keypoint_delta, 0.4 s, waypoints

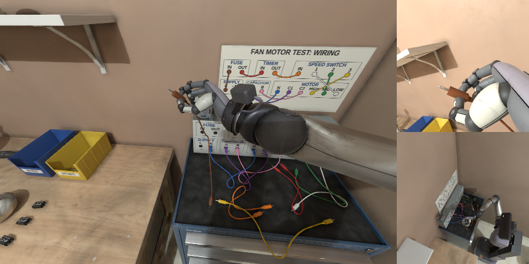R -45 138 291, -97 20 11, 5 -27 96, 2, tips 13 29 90, 16 47 91, 5 38 52, -9 36 47. Base. Head 6 38. Camera 1529, 0 61 79, 100 0 0

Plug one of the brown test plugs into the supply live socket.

R495500498502499512502501504t502506498i501494497m500499501r500500500 B500500500 E500500
